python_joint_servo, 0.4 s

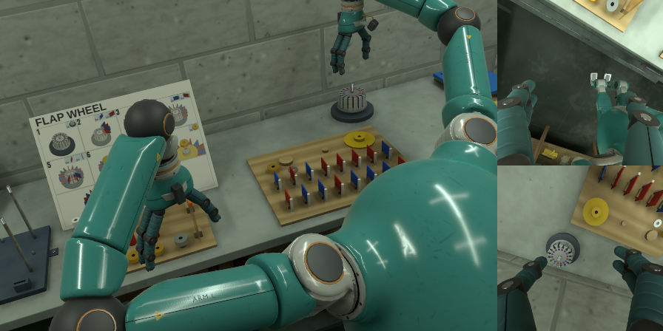R joints 144 85 -95 69 109 -109 -75, 537 -425 219, -1 1 -100, 0 100 1, 100, tips 0 -59 146, 12 58 147, -12 58 147. L joints 150 108 -79 126 -51 111 -32, 317 316 213, 1 0 -100, 0 -100 0, 126, tips 0 75 145, 12 -74 147, -12 -74 147. Torso joints 366. Base. Camera -274 571 777, 67 -48 -57, -65 -75 -13
right.servo_j([2.509, 1.482, -1.659, 1.201, 1.902, -1.905, -1.309])
right.gripper.move(0.100)
right.move_thumb(0.000, -0.059, 0.146)
right.move_index(0.012, 0.058, 0.147)
right.move_middle(-0.012, 0.058, 0.147)
left.servo_j([2.618, 1.878, -1.373, 2.204, -0.891, 1.945, -0.562])
left.gripper.move(0.126)
left.move_thumb(0.000, 0.075, 0.145)
left.move_index(0.012, -0.074, 0.147)
left.move_middle(-0.012, -0.074, 0.147)
torso.move(0.366)
base.move(0.000, 0.000, 0.000)

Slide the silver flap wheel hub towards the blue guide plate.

right.servo_j([2.316, 1.432, -1.662, 0.938, 1.844, -1.774, -1.576])
right.gripper.move(0.104)
right.move_thumb(0.000, -0.061, 0.146)
right.move_index(0.012, 0.060, 0.147)
right.move_middle(-0.012, 0.060, 0.147)
left.servo_j([2.610, 1.900, -1.371, 2.224, -0.883, 1.945, -0.565])
